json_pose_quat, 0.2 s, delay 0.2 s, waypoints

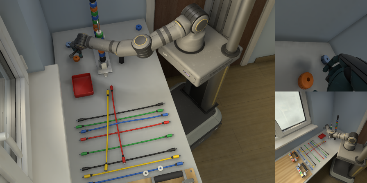R 475 -419 51, -7 0 -100, 0 -100 0, 30, tips 13 10 91, 13 68 92, 5 36 62. Base. Camera 915 683 1344, -35 -45 -82, -79 61 0
{"arm": {"position": [0.475, -0.419, 0.051], "rotation": [0.000, 0.999, 0.000, -0.034], "gripper": 0.030, "thumb": [0.013, 0.010, 0.091], "index": [0.013, 0.068, 0.092], "middle": [0.005, 0.036, 0.062]}, "base": [0.000, 0.000, 0.000]}

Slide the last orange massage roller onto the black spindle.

{"arm": {"position": [0.480, -0.425, 0.019], "rotation": [0.001, 0.999, 0.001, -0.033], "thumb": [0.013, 0.011, 0.091], "index": [0.013, 0.067, 0.092], "middle": [0.005, 0.037, 0.062]}, "base": [0.000, -0.001, 0.000]}
